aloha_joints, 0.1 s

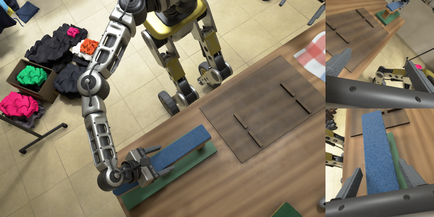R joints 77 63 -83 45 -43 96 -106, 472 -429 124, 4 75 -65, 100 -5 0, 74. L joints 2 58 16 116 -61 82 -29, 360 242 214, 17 -87 -46, -87 -35 35, 110. Torso joints 370. Base. Camera 705 -429 998, -40 11 -91, 57 81 -16
[0.028, 1.014, 0.283, 2.033, -1.058, 1.432, -0.508, 1.00, 1.339, 1.099, -1.455, 0.787, -0.757, 1.677, -1.856, 0.67, 0.370, 0.000, 0.000, 0.000]

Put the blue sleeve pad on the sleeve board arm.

[0.028, 1.014, 0.284, 2.033, -1.058, 1.432, -0.509, 1.00, 1.363, 1.102, -1.450, 0.781, -0.766, 1.699, -1.844, 0.71, 0.370, 0.000, 0.000, 0.000]
